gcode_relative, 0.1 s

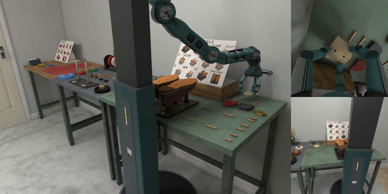R 601 -193 61, -14 1 -99, -98 -13 13, 56, tips 0 -35 153, 32 19 152, -32 19 153. Base. Camera -650 -925 553, 51 78 -35, 82 -56 -6

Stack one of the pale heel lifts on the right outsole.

G91 G1 X0.0 Y0.0 Z0.0 A0.0 B0.0 C0.0 S41.4
M100 (base) -12.8 0.0 0.1
